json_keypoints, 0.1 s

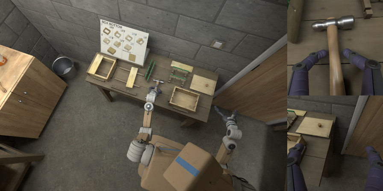R 519 -217 205, 81 12 -57, 15 -99 0, 126, tips 0 -74 146, 0 74 146. L 569 332 18, 67 1 -74, 0 -100 0, 33, tips 0 25 146, 0 -25 146. Base. Camera 50 245 1385, 29 12 -95, 35 -94 -1
{"right": {"points": [421.8, -230.8, 274.2, 508.4, -144.5, 205.0, 529.8, -289.0, 205.7], "thumb": [0.0, -74.5, 145.8], "index": [0.0, 74.0, 146.5]}, "left": {"points": [488.6, 331.2, 107.4, 569.0, 305.6, 18.2, 568.8, 358.3, 18.4], "thumb": [0.0, 24.6, 146.0], "index": [0.0, -24.6, 146.4]}, "base": [0.0, 0.0, 0.000]}

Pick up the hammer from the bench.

{"right": {"points": [421.8, -230.8, 274.2, 508.4, -144.5, 205.0, 529.8, -289.1, 205.7], "thumb": [0.0, -74.4, 145.8], "index": [0.0, 73.8, 146.2]}, "left": {"points": [488.2, 331.7, 107.9, 568.6, 310.4, 18.6, 568.4, 354.8, 18.9], "thumb": [0.0, 19.7, 146.0], "index": [0.0, -19.8, 146.4]}}
